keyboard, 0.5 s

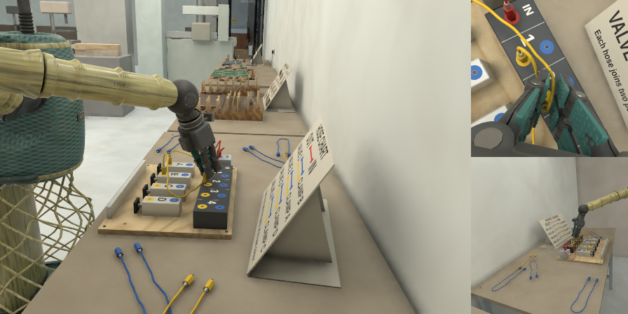R -60 387 1009, 30 91 28, 68 0 -73, 12. Base. Camera 501, 1 33 94, 100 -3 0

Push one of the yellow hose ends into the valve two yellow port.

> d5 r1 w5 x5
